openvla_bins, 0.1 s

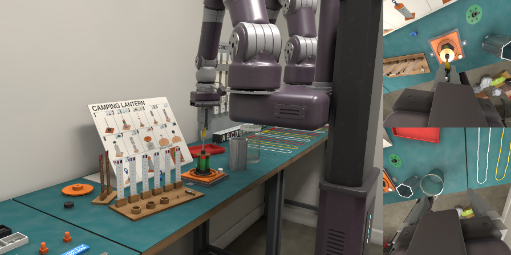R 283 -115 1522, -2 98 18, 57 -13 81, 94. L 44 -3 1229, -3 98 18, 90 -5 42, 13. Base. Camera 407, 2 -98 -18

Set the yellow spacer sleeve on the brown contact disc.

128 128 128 128 128 128 255 128 138 130 128 128 128 0 128 128 128
